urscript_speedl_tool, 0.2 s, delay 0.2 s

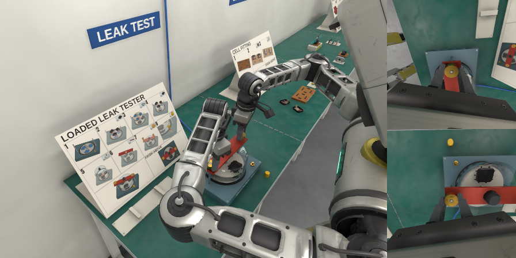R 185 573 664, 0 100 0, -46 0 -89, 29. L 65 574 518, 1 100 0, -55 1 84, 31. Base. Camera 708, 1 64 77, 100 -1 0

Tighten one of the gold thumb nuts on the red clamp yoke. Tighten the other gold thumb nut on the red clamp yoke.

speedl(in_tool([0.000, 0.000, 0.000, 0.00, -0.01, 2.22]), a=5) # right
rq_move(252) # right
speedl(in_tool([0.000, 0.000, 0.000, 0.04, 0.00, 2.23]), a=5) # left
rq_move(253) # left
set_base([0.000, 0.000, 0.00])
